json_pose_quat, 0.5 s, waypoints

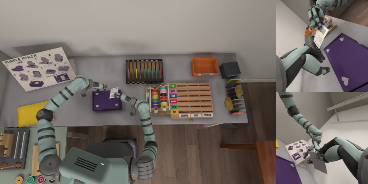R 486 -65 993, 36 77 -53, 28 45 85, 0, tips 13 36 104, 18 44 105, 4 45 105. L 551 48 945, -1 0 -100, -15 99 0, 26, tips 13 -20 105, 18 -59 105, 4 -58 105. Base. Camera 168 -221 2206, 27 0 -96, -3 -100 -1
{"right": {"position": [0.486, -0.065, 0.993], "rotation": [0.090, 0.217, 0.847, 0.477], "gripper": 0.000, "thumb": [0.013, 0.036, 0.104], "index": [0.018, 0.044, 0.105], "middle": [0.004, 0.045, 0.105]}, "left": {"position": [0.551, 0.048, 0.945], "rotation": [0.004, 0.075, -0.997, 0.002], "gripper": 0.026, "thumb": [0.013, -0.020, 0.105], "index": [0.018, -0.059, 0.105], "middle": [0.004, -0.058, 0.105]}, "base": [0.000, 0.000, 0.000]}

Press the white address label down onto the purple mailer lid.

{"right": {"position": [0.469, -0.010, 0.949], "rotation": [0.083, 0.221, 0.847, 0.476], "thumb": [0.014, 0.044, 0.101], "index": [0.017, 0.038, 0.103], "middle": [0.004, 0.042, 0.103]}, "left": {"position": [0.551, 0.047, 0.945], "rotation": [0.002, 0.075, -0.997, 0.002], "gripper": 0.027, "index": [0.018, -0.060, 0.105]}}
